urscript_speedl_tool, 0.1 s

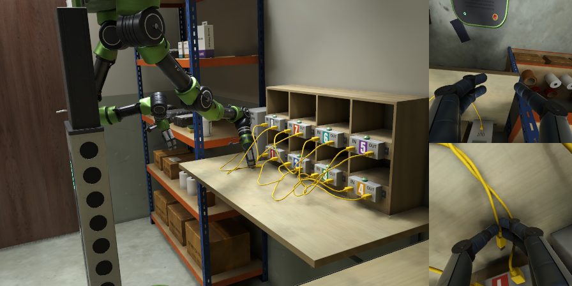R 150 522 1715, 18 98 7, -1 -7 100, 1, tips 0 -11 147, 12 6 148, -12 9 146. L -234 426 1766, 23 97 10, -42 1 91, 46, tips 0 32 145, 12 -31 147, -12 -31 147. Base. Camera 1402, -1 23 97, 100 5 0

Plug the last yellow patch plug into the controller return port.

speedl(in_tool([0.000, 0.000, 0.000, 0.00, 0.00, 0.00]), a=5) # right
rq_move(254) # right
set_thumb([0.000, 0.000, 0.000]) # right
set_index([0.000, 0.000, 0.000]) # right
set_middle([0.000, 0.000, 0.000]) # right
speedl(in_tool([0.000, 0.000, 0.000, 0.00, 0.00, 0.00]), a=5) # left
rq_move(162) # left
set_thumb([0.000, 0.000, 0.000]) # left
set_index([0.000, 0.000, 0.000]) # left
set_middle([0.000, 0.000, 0.000]) # left
set_base([0.000, 0.000, 0.00])
